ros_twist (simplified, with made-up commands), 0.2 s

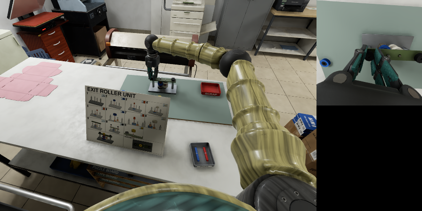R 936 -358 117, 0 0 -100, -72 -69 0, 22. Base. Head -24 46. Camera 125 -34 723, 64 -28 -72, -41 -91 0

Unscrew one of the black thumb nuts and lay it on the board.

twist: {linear: {x: 0.002, y: 0.000, z: 0.001}, angular: {x: 0.00, y: 0.00, z: 1.93}}
gripper: {position: 0.000}
cmd_vel: {linear: {x: 0.000, y: 0.000}, angular: {z: 0.00}}
head: {pan: 0.00, tilt: 0.00}
